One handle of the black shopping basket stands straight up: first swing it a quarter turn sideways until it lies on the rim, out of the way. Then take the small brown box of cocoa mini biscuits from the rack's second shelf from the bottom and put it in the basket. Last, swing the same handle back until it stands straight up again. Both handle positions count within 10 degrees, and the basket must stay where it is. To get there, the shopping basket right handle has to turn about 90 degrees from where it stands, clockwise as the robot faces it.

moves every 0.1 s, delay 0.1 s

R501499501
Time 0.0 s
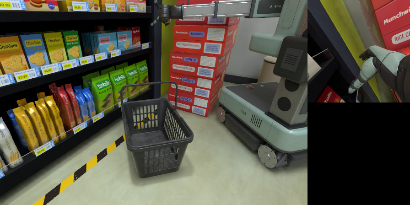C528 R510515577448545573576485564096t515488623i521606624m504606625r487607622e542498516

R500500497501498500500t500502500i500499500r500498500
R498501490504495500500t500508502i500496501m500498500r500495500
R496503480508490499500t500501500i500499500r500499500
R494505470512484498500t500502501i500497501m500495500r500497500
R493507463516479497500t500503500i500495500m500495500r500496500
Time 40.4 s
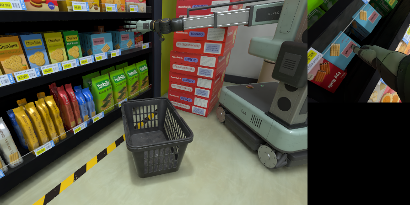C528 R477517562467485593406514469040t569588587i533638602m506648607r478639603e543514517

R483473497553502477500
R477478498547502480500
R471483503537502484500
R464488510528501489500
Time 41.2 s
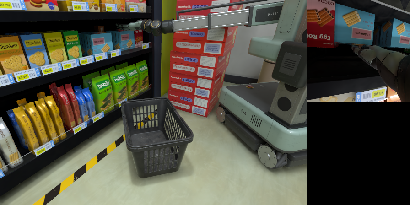C528 R458504565456434561418557502040t569588587i533638602m506648607r478639603e525517525

R459497530500498501500
R465498529498498502500
R472498525497497502500
R479498520496498502500
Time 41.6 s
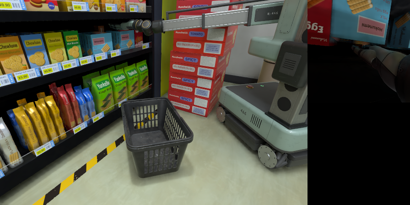C528 R446504573455433560418557501040t569588587i533638602m506648607r478639603e513517534

R486498516496498502500
R491499512
R495499508
R497499504
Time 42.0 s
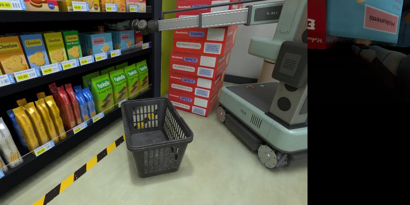C528 R441504578456435561416555498040t569588587i533638602m506648607r478639603e509517538

hold
hold
hold
R500498504497500502500
R499498507495500503500i500501499m500502499r500501499
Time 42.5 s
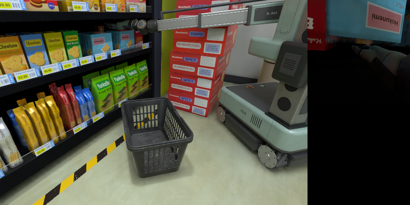C528 R440504579456435562416555498040t569588587i533638602m506648607r478639603e509517538

R498497511493499505500i500502498r500502498
R497497512492499506500i500501499
R496497513492499506500i501503497m500502497r500503497
R496498512492499506500
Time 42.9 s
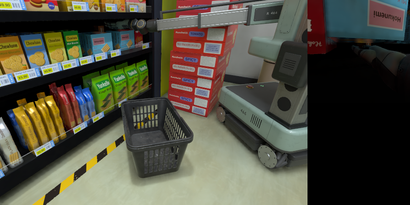C528 R440504582458437566414550493042t569588587i533640601m506650606r478641601e507516541

R496498512493499505500i501503496m500504495r500504496
R497499510494499505500m500503497r500502498
R498499509494499504500i500503496m500504496r499503496
R498499508495499503500i500504494m500503497r499502497
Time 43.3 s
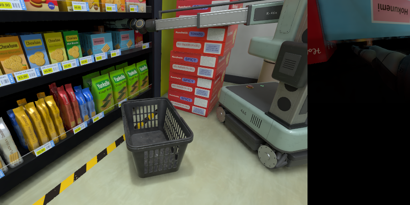C528 R439503585461440570411545489045t569588587i534641600m506654601r478645597e506516543

R499499507496499503500i501505493m500503497r499503496
R499498505497500502500
hold
R500499502i500503496
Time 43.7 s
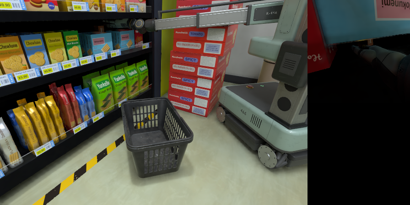C528 R438504587462442572410541486047t569588587i534643597m506656599r477648594e505516544

hold
hold
hold
R500499500501500499500
R499500499503500497500
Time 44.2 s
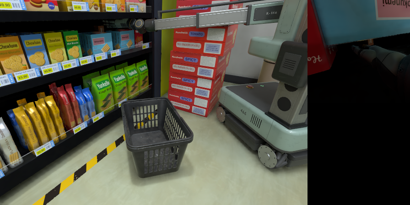C528 R438504588463442572410541487047t569588587i534645595m506656599r477648593e505516545

R498499498505500496500
R498499497506500495500
R498499495507500495500
R497500493506499495500
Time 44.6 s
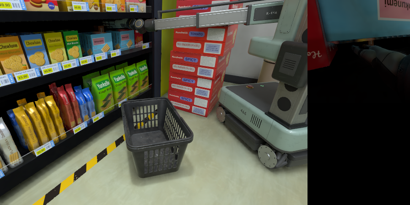C528 R437504587460440569412546489047t569588587i534645595m505655600r477648593e505516544

R498500490505499496500m501503496
R499500488504499497500
R500501486m502505493
R501501485m502505492
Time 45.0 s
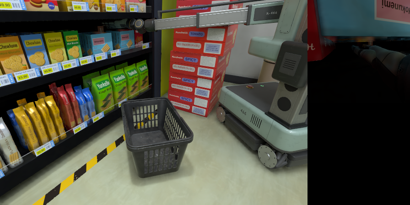C528 R436503583458438566413549491046t569588587i534645595m504654602r477648593e505516542

R502502484m502506491
R503502483m503506490
R503502483501499500500m503507489
R504501485m504507488
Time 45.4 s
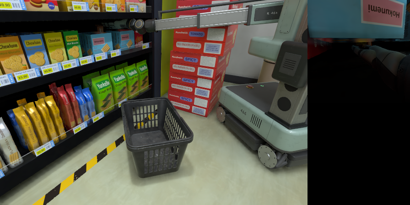C528 R437504578457437565413549491046t569588587i534645595m504654602r477648593e505517538

R505501491m504508487
R505499497500500500500m504508486
R505497503501500501500m505508485
R504496507501501502500m505508485
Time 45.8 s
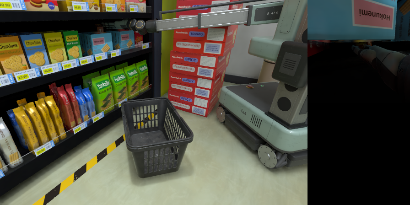C528 R438503576458437565413548491048t569588587i534645595m504656598r477648593e507517536

R503495509501501503500m505508485
R502495510500501503500m504506486
R501496508m504505488
hold
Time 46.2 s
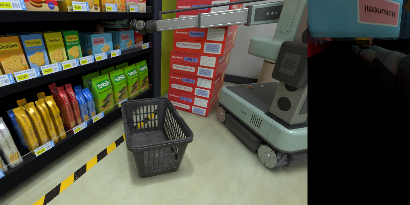C528 R439502579461435565411545491050t569588587i534645595m506661590r477648593e507517538

Rm503502494
Rm503502497
Rm499495511
Rm497495512
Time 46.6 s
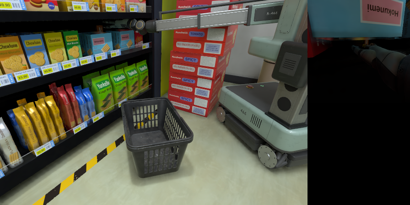C528 R439502579461435565411545492051t569588587i534645595m509663586r477648593e507517539

hold
Rm498497505
Rm499498503
R500499501499500500500i500498502m500496506r501497504
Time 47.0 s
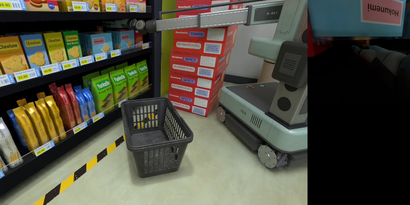C528 R439502579461435565411545492049t569588587i534645595m506657597r477648593e507517539

R500499503t499500500i500499501m500497504r501498503
R499499505498499501500t498501499i500498503m500495506r501496505
R498499507497499501500t498502499i500496504m500492509r501493507
R497500508496498501500t496503498i499494506m500488512r501491509
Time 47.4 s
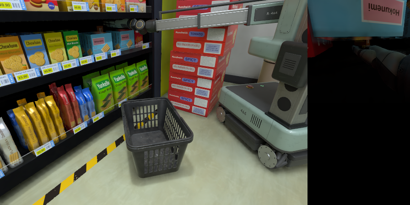C528 R439502580461436566411545490043t567589586i534641599m506652604r478643599e506517540

R496500509496498501500t495504498i499493507m500488511r501490510
R496501509496498500500t496502499i499496503m500493506r500495505
R496500509497498500500t501499501i500499501m500499500r500498502
R496500508497498500500t505496502i501504496m500508493r499506494
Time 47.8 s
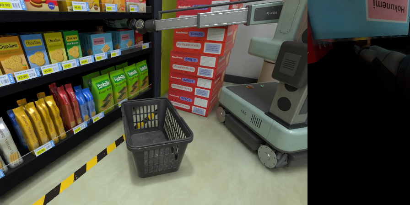C528 R437503583460438568411544487031t563592585i533635606m506641614r479635608e506516542

R497500507497498501500t506496502m500508492
R498500506i500502498m500505496r500503497
R499500504498499501500i500503496m500504496r500503496
Ri500506493m500507493r499506493
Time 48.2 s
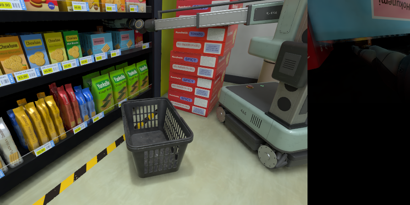C528 R436503585459440568411543484041t569588587i533639602m506649607r478640603e505516544

R500499502i501508491m500508490r499508491
hold
Rm500502497
hold
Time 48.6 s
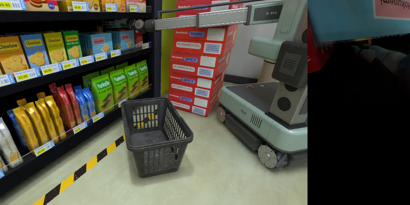C528 R436503585459440569411542484048t569588587i534646593m506655601r477648594e505516545

hold
R500500500501500498500
R499500499503500497500
R498501497504500495500
R498501496505500495500
R499501494505500495500
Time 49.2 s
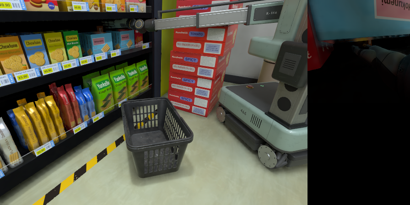C528 R436503585457440567412546485048t569588587i534646593m506655601r477648594e505516544

R501501491506501496500m500503496
R504500486508502496500m501504494
R506498481510502496500m502505493
R509497475513502495500m503506491
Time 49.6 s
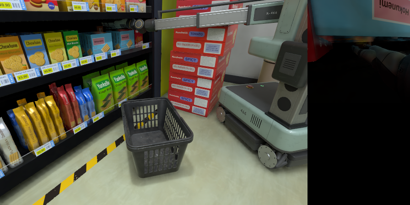C528 R436503582455437564414550489047t569588587i534646593m503653603r477648594e505516541

R511497471516502493500m504507490
R513497468518502492500m504507489
R514498467520502490500m505508487
R515499467521502488500m505508487
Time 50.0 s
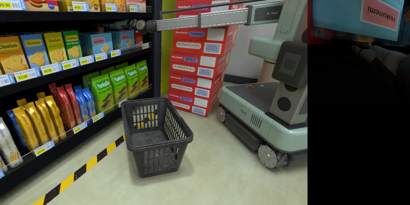C528 R439502572452431554417556499047t569588587i534646593m503653602r477648594e509517535

R516499467522502487500m505508486
R517499468520501487500m506508485
R519498471518501489500m505508485
R521496472513501492500m502503492
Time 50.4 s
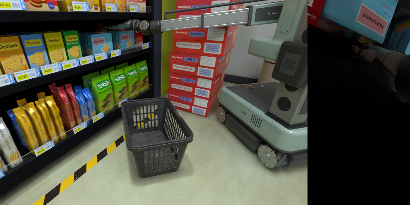C528 R443502562444427539425565514051t569588587i534646593m508661592r477648594e516517528

R523496474509501496500m498498505
R525496475503500500500m497495510
R528496477499500503500m497495510
R530497481495500504500
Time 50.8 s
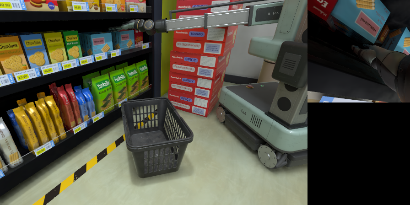C528 R449501553441427533429567520050t569588587i534646593m507659594r477648594e523516521

R530497484492500505500
R527498488491500505500
R521498491492500505500
R514499495
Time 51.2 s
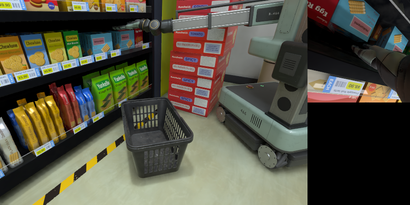C528 R458500548444427539425565515049t569588587i534646593m506657597r477648594e531516516

hold
hold
hold
hold
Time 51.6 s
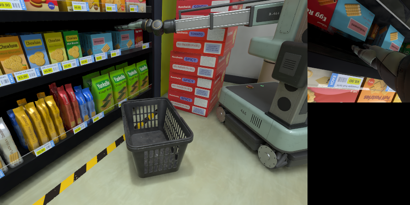C528 R461500547446426541424563513049t569588587i534646593m506657597r477648594e532516515

R501501503492500504500
R501503505484501507500
R501506507476501509500
R500508508473502510500
R501510509471503511500
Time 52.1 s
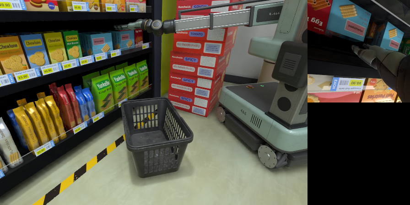C528 R461502549451430553420560504049t569588587i534646593m506657597r477648594e531516514

R501511508470504511500
R501513508469504512500
R501515508469504512500
R501518508467505512500
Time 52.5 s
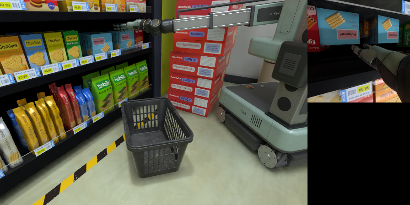C528 R462506552461445574413548490049t569588587i534646593m506657597r477648594e529515511

R501521508466506513500
R500523508464507513500
R499526507462508514500
R498527506462508514500
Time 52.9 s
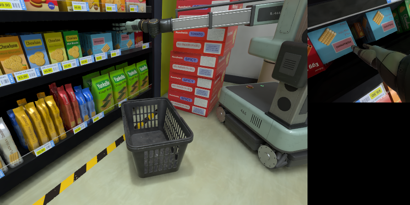C528 R462514556472470591407530482049t569588587i534646593m506657597r477648594e526514509

R496528504462509514500
R494527502465509513500
R492525501468510512500
R487522502471509511500
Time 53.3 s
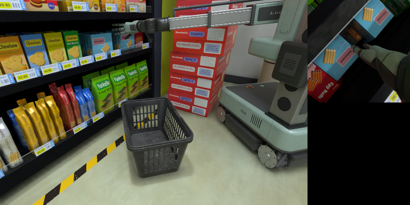C528 R461524557483504598402509483049t569588587i534646593m506657597r477648594e521513509

R481519505474509510500
R475516508478507508500
R471513511483506507500
R471510513488504505500
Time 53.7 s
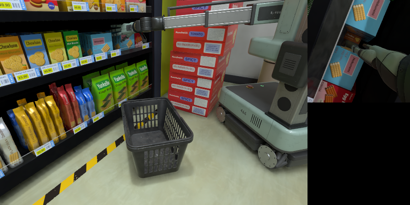C528 R456531558490529595401495491049t569588587i534646593m506657597r477648594e512512511

R473507514
R477506513
R480505512498501501500
R485507509
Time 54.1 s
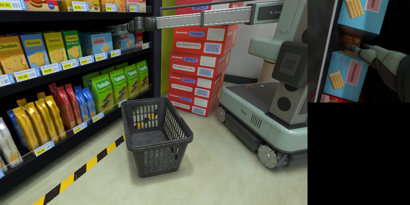C528 R448534562492536593401491495049t569588587i534646593m506657597r477648594e503513514

R490509507
R494510504
R498509502
R503506500
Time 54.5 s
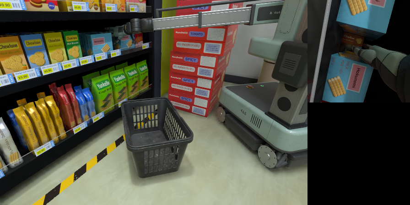C528 R444537564492537593401490496049t569588587i534647593m506657597r477648594e501515516

R508504498500500499500
R513501496499499498500i503499501
R518499493
R523498491499499497500i505498502
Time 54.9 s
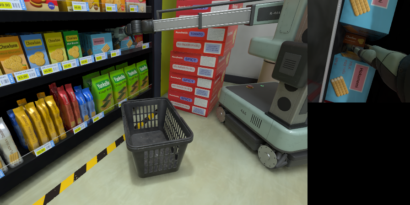C528 R446538563492537592401490495050t569588587i531648592m506657597r477648594e503515515

R526498489499499497500i505497502
R528498488499499496500i506497502
R529497488498499495500i507497502
R530497488498498494500
